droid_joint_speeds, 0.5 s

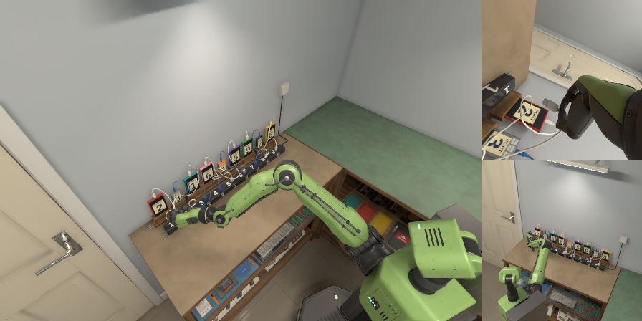R joints -40 132 88 -39 64, 641 -588 181, 38 -90 -21, 93 38 3, 0, tips 16 38 107, 20 51 108, 7 45 62, -10 44 55. Torso joints 546. Base. Camera 579 46 1041, -24 -66 -72, -93 37 -3

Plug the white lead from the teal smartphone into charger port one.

[-0.01, 0.00, 0.00, 0.00, 0.01, 1.00, 0.000, 0.000, 0.000, 0.000, 0.000, 0.000, 0.000, 0.000, 0.000, 0.000, 0.000, 0.000, -0.092, 0.000, 0.000, 0.000]
